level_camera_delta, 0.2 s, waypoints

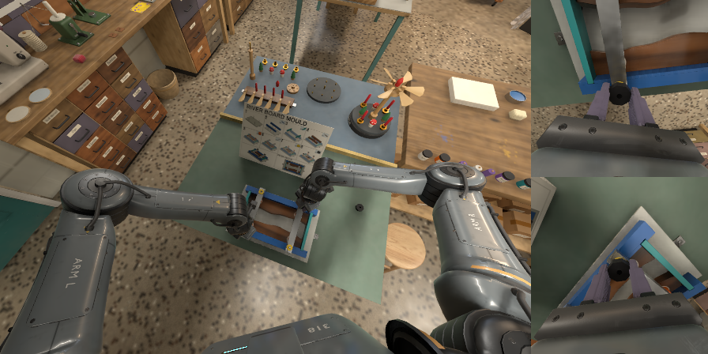R 166 780 195, -1 100 0, 52 0 -86, 34. L -86 783 87, 0 100 0, 78 0 -62, 35. Base. Head -12 67. Camera 1705, 0 92 39, 100 0 0

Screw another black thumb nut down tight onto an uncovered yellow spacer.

R502501502500552499466 L500499500500555500466 B500500500
